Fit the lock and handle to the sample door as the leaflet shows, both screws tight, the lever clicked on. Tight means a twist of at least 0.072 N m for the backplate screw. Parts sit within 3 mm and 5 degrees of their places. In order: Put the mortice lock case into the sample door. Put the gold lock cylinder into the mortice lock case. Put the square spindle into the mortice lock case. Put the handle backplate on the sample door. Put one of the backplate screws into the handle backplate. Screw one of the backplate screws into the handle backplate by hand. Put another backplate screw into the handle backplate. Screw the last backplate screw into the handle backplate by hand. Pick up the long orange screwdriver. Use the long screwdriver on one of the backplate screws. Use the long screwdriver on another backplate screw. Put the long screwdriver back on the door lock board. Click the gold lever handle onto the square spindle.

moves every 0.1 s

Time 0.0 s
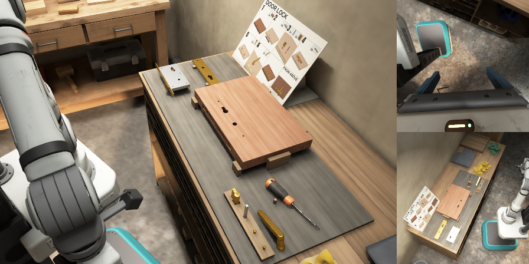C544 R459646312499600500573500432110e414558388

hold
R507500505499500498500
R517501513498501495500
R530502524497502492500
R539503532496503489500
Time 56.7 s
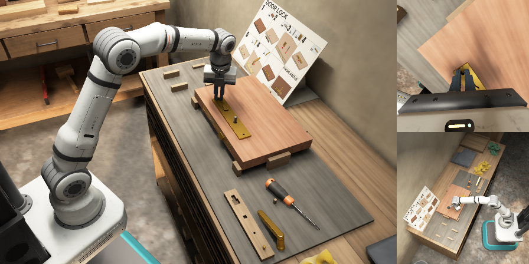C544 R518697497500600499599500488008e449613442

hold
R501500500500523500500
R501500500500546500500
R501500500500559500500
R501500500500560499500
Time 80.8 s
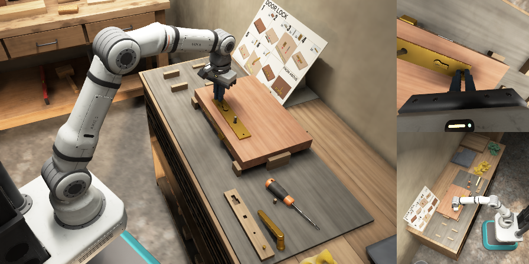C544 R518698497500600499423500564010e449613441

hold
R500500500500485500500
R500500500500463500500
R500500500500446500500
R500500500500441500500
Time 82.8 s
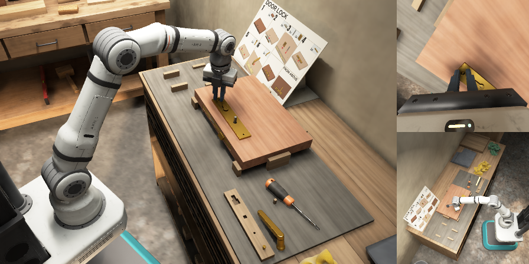C544 R518698497500600500596500473014e449613442

R500500499500440500500
R500500500500439500500
R500500500500439499500
R500500500500440499500
R499499500500440500500
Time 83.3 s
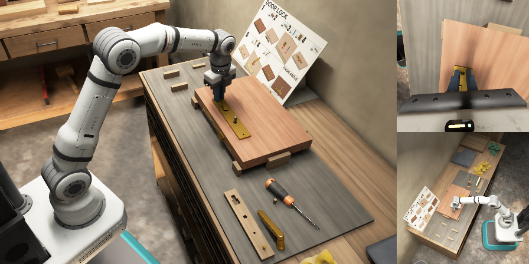C544 R518698497500600499571500570014e449613442

R500500500500440500500
R500500500500439500500
R500500499500439500500
R500500500500440500500
R500500500500455500500
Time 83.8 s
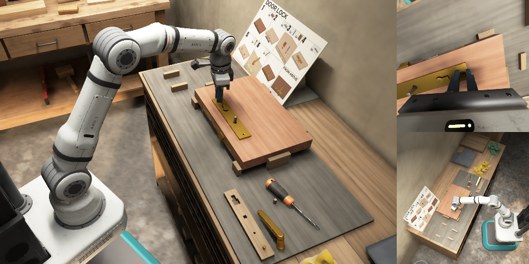C544 R518698497500600499485501599014e449613442

R500499500500477500500
hold
R500500500500499500486
R500500500
hold
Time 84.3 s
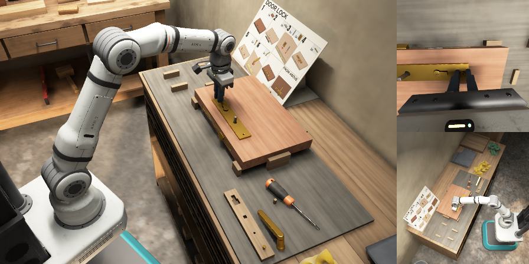C544 R518698497500600499455501590014e449613442

hold
hold
hold
hold
R500500499500515500500
R500500499500537500500
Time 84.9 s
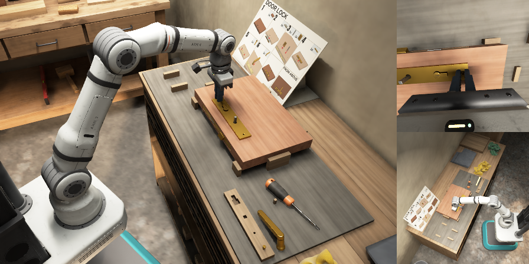C544 R518698497500600499461501592008e449613442

R500500499500554500500
R500500499500560500500
R500500499500560500500
R500500499500560500500
R500500500500560500500
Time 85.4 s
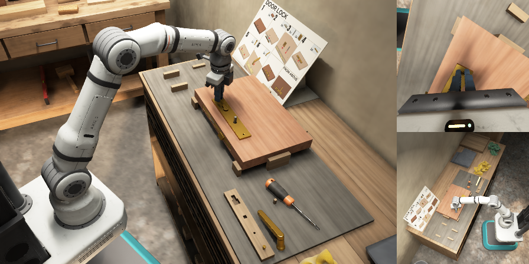C544 R518698497500600500564500577008e449613441

R500500500500561500500
R500500500500561500500
R500500500500561500500
R500500500500560501500
R500500500500560500500
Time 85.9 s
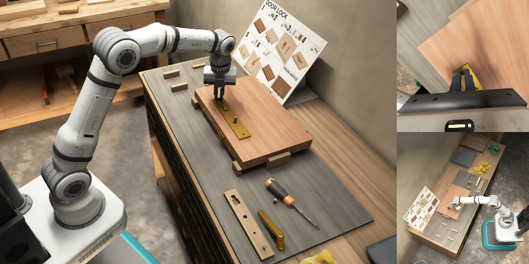C544 R518698497500600500599500483008e449613441

R500500500500560500500
R500500500500561500500
R500500500501561500500
R501500500501560500500
R501500500500560500500
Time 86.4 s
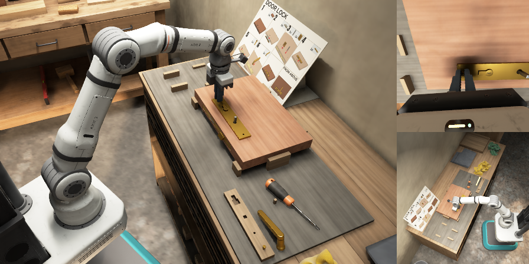C544 R518698497500600500535500406008e449613441

R501500500500561501500
R501500500500561500500
R501500499500560500500
R501500499500560500500
R501500499500560500500
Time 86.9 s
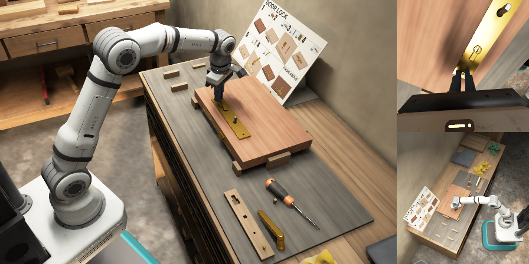C544 R518698497500600500436500423008e449613441

R501500499500561499500
R501500499500561499500
R500500499500560500500
R500500499500560500500
R500500499500560500500
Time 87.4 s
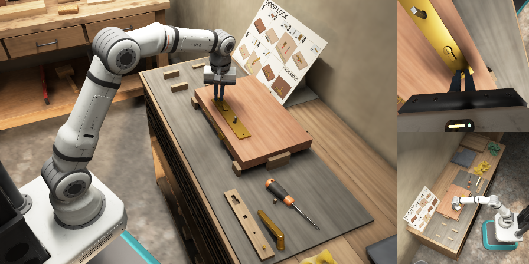C544 R518698497500600500401500517008e449613441

R500500499500560500500
R500500499500546500500
R500500499499524500500
hold
hold
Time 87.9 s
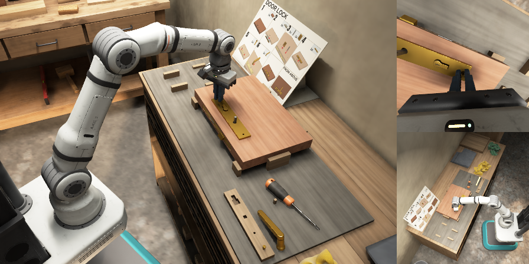C544 R518698497500600499423501564008e449613442

R500500499500500500514
R500500499500500500506
hold
R500500500
hold
R500500500500485500500
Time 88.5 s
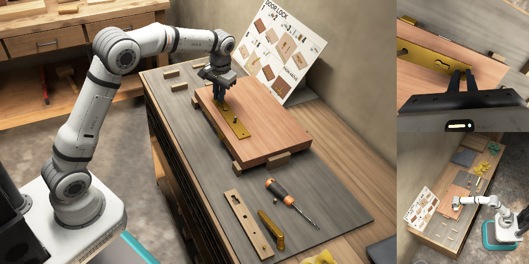C544 R518698497500600499423501564014e449613441

R500500500500463500500
R500500500500446500500
R500500500500440500500
R500500500500439500500
R500500500500439500500
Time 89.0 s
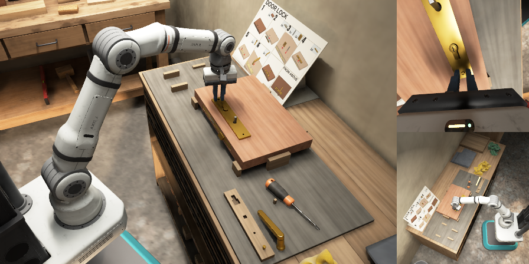C544 R518698497500600500403500475014e449613441

R500500500500440500500
R500500500500440500500
R500500500500440500500
R500500500500439500500
R500500500500439500500
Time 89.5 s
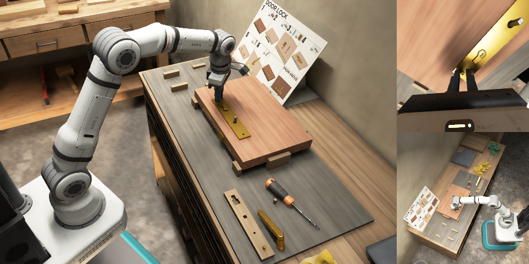C544 R518698497500600500473500404014e449613441

R500500500500440500500
R500500500500440500500
R500500500500440500500
R500500500500439500500
R500500500500439500500
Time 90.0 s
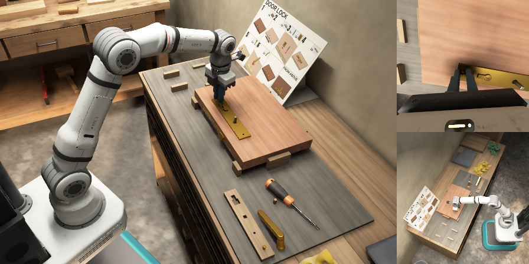C544 R518698497500600500570500429014e449613441

R500500500500439499500
R500500500500440499500
R500500500500440500500
R500500500500440500500
R500500499500440500500
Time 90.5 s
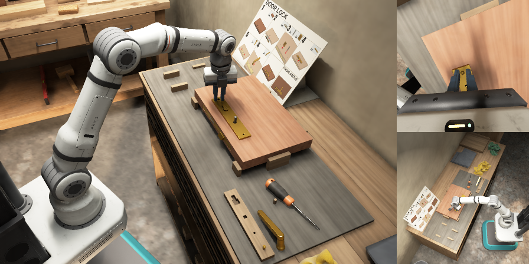C544 R518698497500600500599500514014e449613441

R499500500500439500500
R500500500500439500500
R500500500500440500500
R500500500500440500500
R500501500500439500500
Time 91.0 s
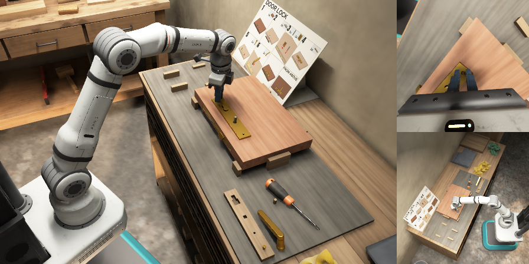C544 R518698497500600499527501596014e449613442

R500501500500439500500
R500501500500440500500
R499501500500454500500
R499501500500477500500
R499501500500494500500
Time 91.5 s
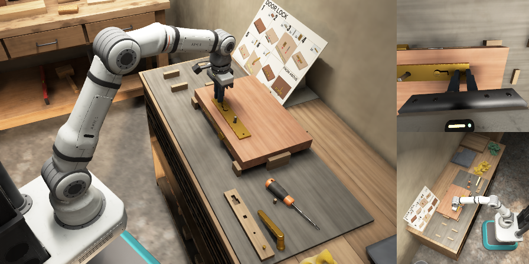C544 R518698497500600499456501590013e449613442

R500501500500500500486
hold
hold
hold
hold
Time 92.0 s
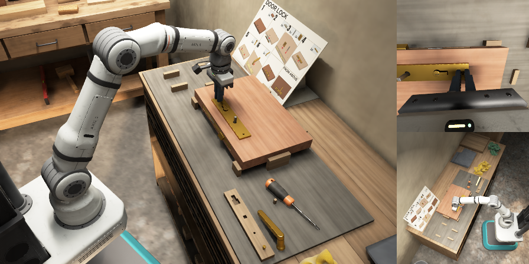C544 R518698497500600499456501590008e449613442

R500501499500514500500
R500501499500535500500
R500501499500552500500
R500501499500558500500
R500501499500559500500
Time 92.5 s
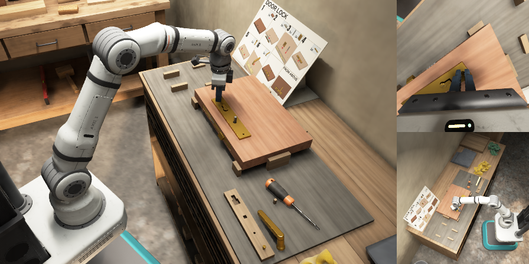C544 R518698497500600500523500597008e449613441

R500501499500558501500
R500501499500558501500
R500501499500558500500
R500501500499558500500
R500501500500558500500
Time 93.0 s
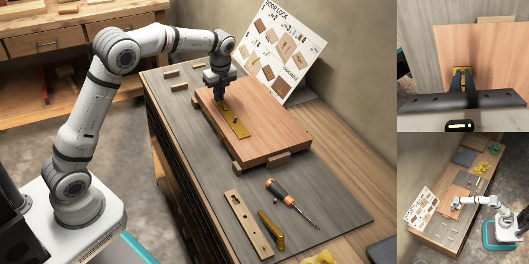C544 R518698497500600500594500534008e449613441

R500501500500558501500
R500501500500558501500
R500501500500558501500
R500501500500558500500
R500501500500558500500
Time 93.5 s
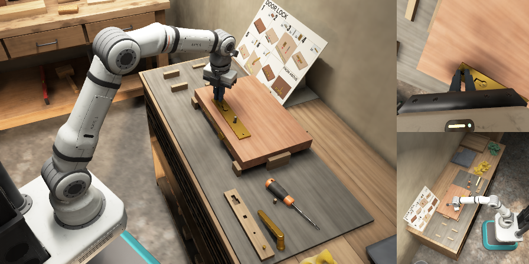C544 R518698497500600500585500448008e449613441

R500501500500558500500
R500502500500558500500
R500501500500558500500
R500502500500558500500
R500502499500558500500
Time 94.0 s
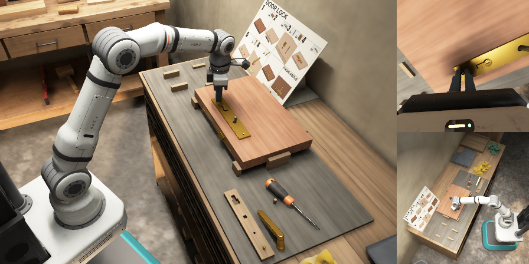C544 R518698497501600500493500400008e449613441

R500502499500558500500
R500502499501558500500
R500502499500558501500
R500502499500558501500
R500502499500558500500
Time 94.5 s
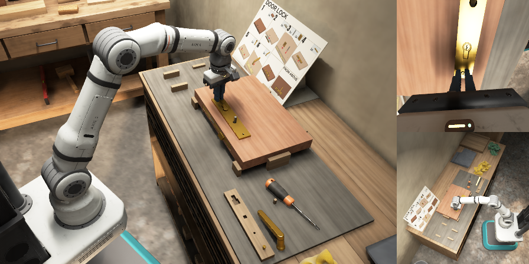C544 R518698497500600500413500451008e449613441

R500502499500558500500
R500502500500558500500
R500502500500558500500
R500502501500544500500
R501502501500523500500
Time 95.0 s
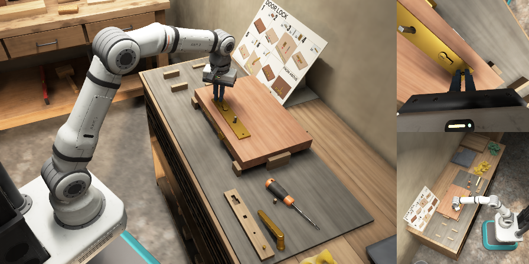C544 R518698497500600499407500535008e449613441

hold
hold
R501502500500500500515
R501502500500500500512
hold
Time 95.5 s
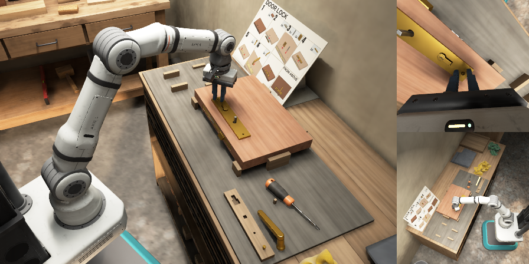C544 R518698497500600499407500538018e449613442

hold
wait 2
R501491497500499500500
R502480490500497500500
R505474474500494499500
R507477458500490499500
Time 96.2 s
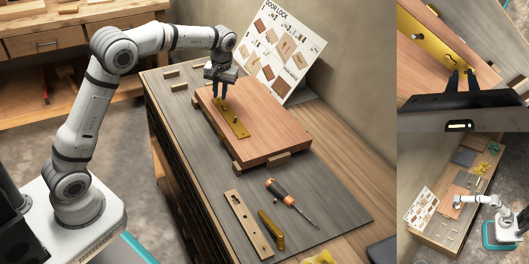C544 R519692492500600499406501534020e447611438

R510483447500487500500
R511487443500486500500
R511491442500486500500
R510493442500485500505
R510494442499485500500
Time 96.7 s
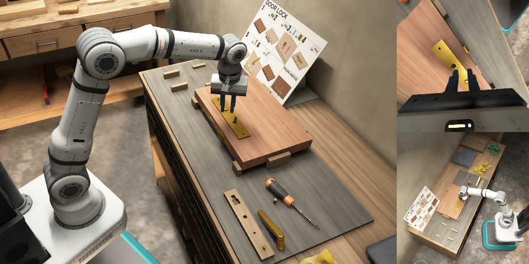C544 R524686465501600500401500511020e443605425

R511496442499486500500
R511497441499486500500
R511498441499485500500
R510498441499485500500
R510500442499486500500
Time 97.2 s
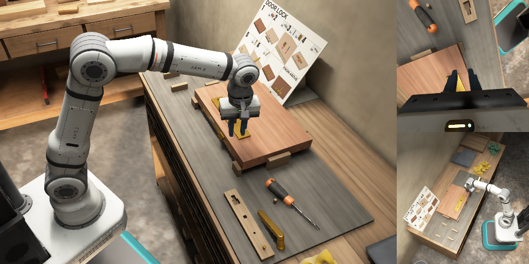C544 R529684435500600500401500485025e442603415

R511500441500486500500
R511500441500486500500
R511501441499485500500
R510504442499485500500
R511507443499486500500
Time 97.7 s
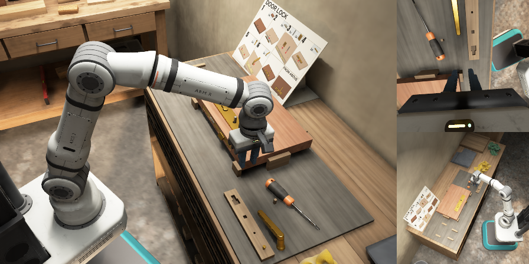C544 R535685406500600500408500461025e445604406

R511510442499486500500
R510514443499486500500
R510517444499486499500
R510520445500486499500
R510523447499487500500
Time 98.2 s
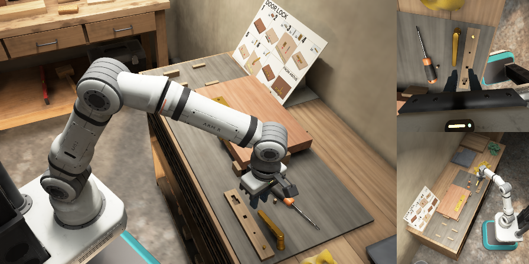C544 R540692378501600500420500440025e452608396

R509526451499488500500
R507528458499490500500
R505526471500493500500
R503523485
R501514495499499499500
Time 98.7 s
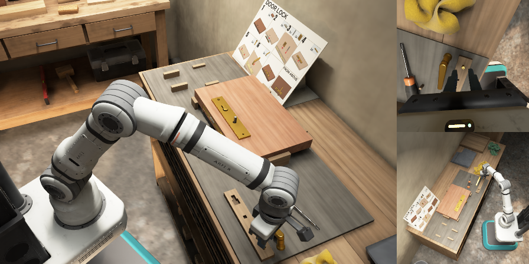C544 R543705360500600500430500428025e460615387

hold
hold
R500500500500500500500
hold
R500503501
R500508501500500501500
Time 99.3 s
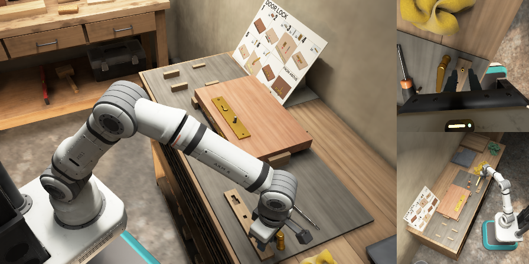C544 R543707359501600499430500428025e460615387

R500512501
R501512500
R500508500
hold
hold
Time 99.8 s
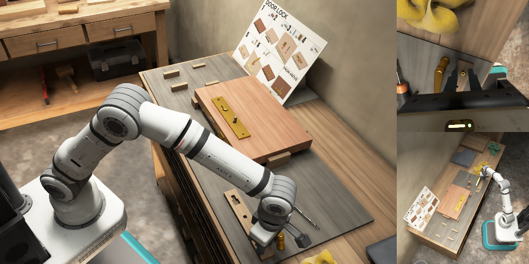C544 R543712360500600499431499428025e462617387

hold
R500500500500500500475
hold
hold
hold
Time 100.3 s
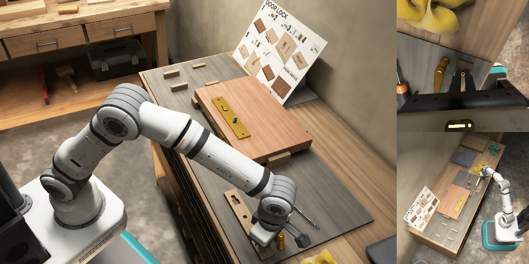C544 R543712360500600499431499428008e462617387

hold
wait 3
R500487501500499500500
R500476504500498500500
R499472512500493500500
R498478522500488500500
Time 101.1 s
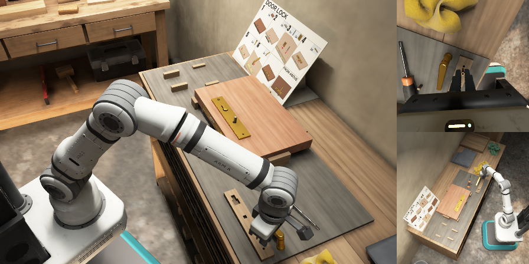C544 R543704361500600499433499425008e460615388

R498484530500483500500
R498488534500480500500
R498491535500479500500
R498493535501479500500
R498493535501480500500
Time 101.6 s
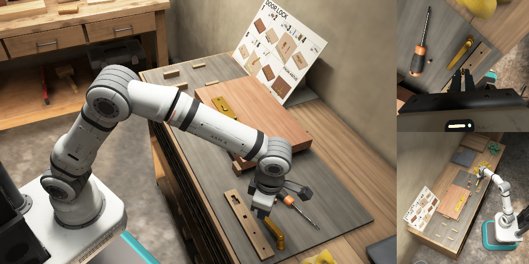C544 R542698378500600499462499408008e455610395

R498494536500480501500
R498494536500479501500
R497493536500479500500
R497493535500479500500
R498493536500480500500
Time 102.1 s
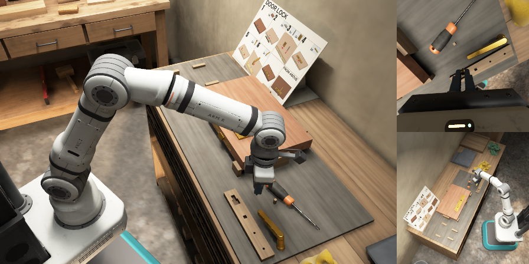C544 R541695396500600499497499400008e453608402

R498494536500480500500
R498493535501479500500
R497493535501479500500
R498493535500479500500
R498494536500480500500
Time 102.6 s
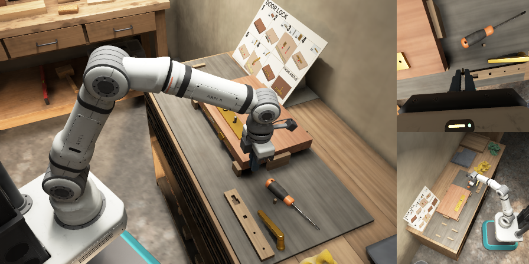C544 R540692411500600499529499404008e451607409

R498494536500480500500
R498494535500479500500
R497493535500479500500
R497493535500479500500
R498494535501480500500
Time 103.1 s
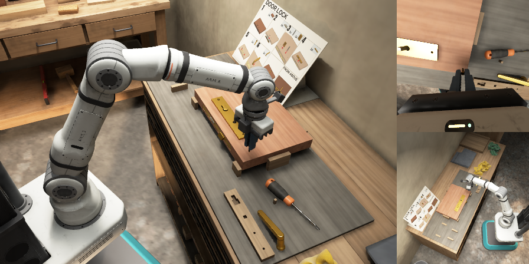C544 R538689431500600499564499423008e450607415

R498494535500480500500
R498495535500480501500
R498497534500480500500
R498501531501482500500
R498507523501486500500
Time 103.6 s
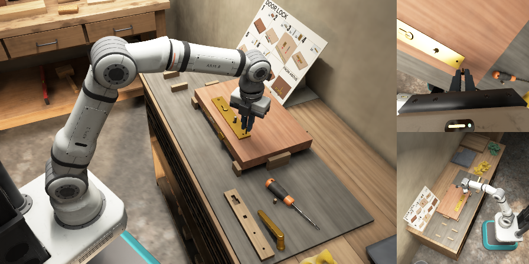C544 R538687448500600499586499449008e451608421

R499512514500491500500
R500510507
R500504502
hold
hold
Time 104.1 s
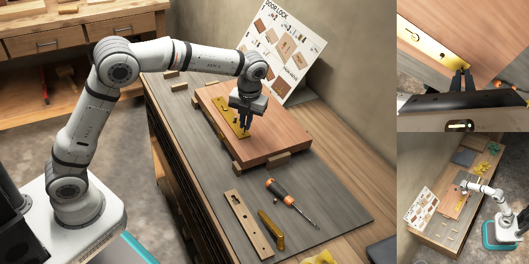C544 R537691452500600499590499456008e452609423

hold
R498502500501500500500
R497505500
R498506499
R499506500
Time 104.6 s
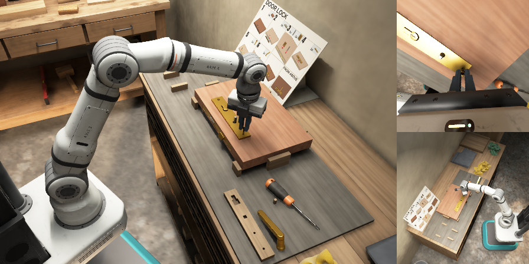C544 R537692452500600500590500456008e452609423

R500506500
R500507500
R500507500
R500507499
R501507500
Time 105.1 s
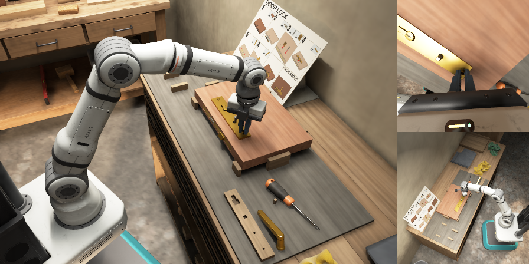C544 R537696452500600500590500456008e453610423

R501508500
hold
R500502500
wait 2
R500501500501523500500
R500501500501546500500
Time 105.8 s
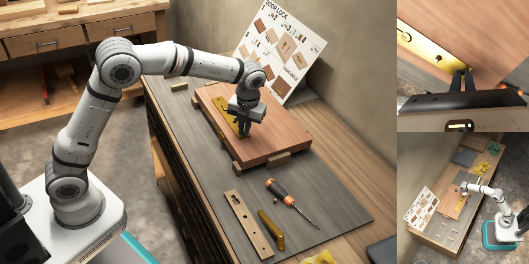C544 R537697452500600500585500448008e453610423

R500501500501559500500
R500501500500560501500
R500501500500560501500
R500501500501560501500
R500501500501560500500
